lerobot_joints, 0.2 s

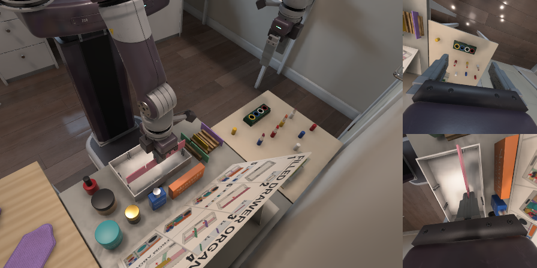R joints -10 57 22 77 1 24 99, 491 -109 86, 0 1 -100, 100 1 0, 2. L joints 19 41 8 91 0 39 -12, 485 340 248, 0 1 -100, -13 99 0, 94. Torso joints 818. Base. Camera 776 -300 645, -39 48 -79, 67 74 12
{"right_j1.pos": -10.3, "right_j2.pos": 56.8, "right_j3.pos": 22.4, "right_j4.pos": 77.3, "right_j5.pos": 0.8, "right_j6.pos": 23.5, "right_j7.pos": 99.0, "right_grip.pos": 2, "left_j1.pos": 19.5, "left_j2.pos": 41.2, "left_j3.pos": 8.0, "left_j4.pos": 91.0, "left_j5.pos": -0.3, "left_j6.pos": 39.4, "left_j7.pos": -11.8, "left_grip.pos": 100, "t1.pos": 818.3, "forward.pos": 0.0, "left.pos": 0.0, "turn_left.pos": 0.0}

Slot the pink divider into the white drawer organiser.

{"right_j1.pos": -10.2, "right_j2.pos": 57.5, "right_j3.pos": 22.5, "right_j4.pos": 76.9, "right_j5.pos": 0.8, "right_j6.pos": 23.1, "right_j7.pos": 99.0, "right_grip.pos": 0, "left_j1.pos": 19.5, "left_j2.pos": 41.2, "left_j3.pos": 8.0, "left_j4.pos": 91.0, "left_j5.pos": -0.3, "left_j6.pos": 39.4, "left_j7.pos": -11.8, "left_grip.pos": 100, "t1.pos": 818.2, "forward.pos": -0.1, "left.pos": 0.0, "turn_left.pos": 0.0}
